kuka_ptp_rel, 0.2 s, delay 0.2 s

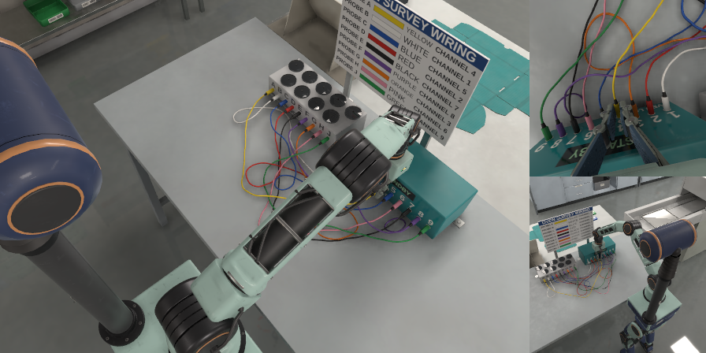R joints 5 57 20 75 -21 51 20, 626 79 54, 0 0 -100, 0 100 0, 10. Torso joints 444. Base. Camera -12 -254 1134, 33 43 -84, 78 -63 -2

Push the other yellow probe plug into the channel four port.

PTP_REL {A1 -0.35, A2 1.42, A3 -0.04, A4 -2.74, A5 0.09, A6 1.30, A7 -0.52}
GRIP(0.1)
